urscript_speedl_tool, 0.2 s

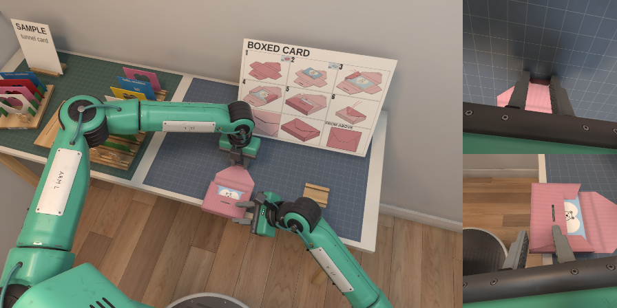R -32 886 328, -75 60 27, 21 -17 96, 34. L -28 900 496, -4 99 -9, 95 0 -31, 29. Base. Camera 914, -5 86 51, 100 6 0

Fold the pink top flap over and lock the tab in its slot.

speedl(in_tool([0.000, 0.000, 0.000, 0.00, 0.00, 0.00]), a=5) # right
rq_move(176) # right
speedl(in_tool([-0.002, 0.004, -0.002, 0.00, 0.00, 0.00]), a=5) # left
rq_move(207) # left
set_base([0.000, 0.000, 0.00])
